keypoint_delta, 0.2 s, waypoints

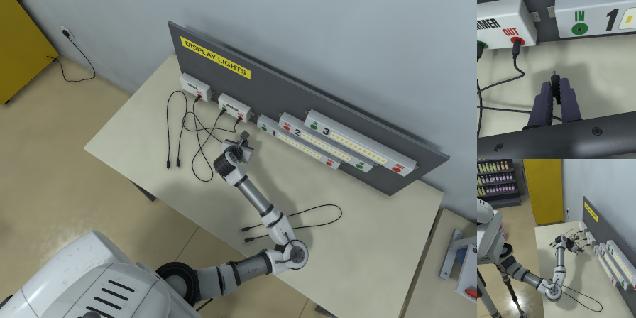R 11 1033 526, 27 68 68, 93 0 -37, 11. Base. Camera 1116, -1 91 41, 100 1 0

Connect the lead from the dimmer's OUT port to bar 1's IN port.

R528505521536499487513499490
